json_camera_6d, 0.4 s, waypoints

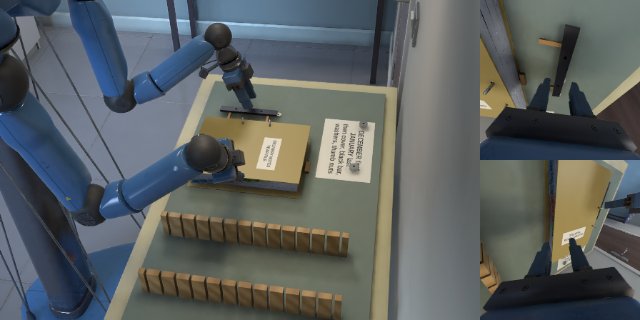R -9 16 1551, 30 14 94, -15 -97 19, 36. L 26 -178 1882, 39 72 57, 21 -67 71, 38. Base. Camera 1214, -6 -73 -68
{"right": {"position": [-0.009, 0.016, 1.551], "rotation": [-0.943, 0.199, 0.268, -0.150, -0.970, 0.191], "gripper": 0.036}, "left": {"position": [0.026, -0.178, 1.882], "rotation": [-0.897, 0.149, 0.415, 0.215, -0.674, 0.706], "gripper": 0.038}, "base": [0.000, 0.000, 0.000]}

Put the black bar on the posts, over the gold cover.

{"right": {"position": [-0.012, 0.005, 1.556], "rotation": [-0.878, 0.435, 0.198, -0.253, -0.774, 0.580], "gripper": 0.036}, "left": {"position": [0.027, -0.176, 1.883], "rotation": [-0.897, 0.150, 0.415, 0.214, -0.675, 0.706], "gripper": 0.038}, "base": [0.000, 0.000, 0.000]}
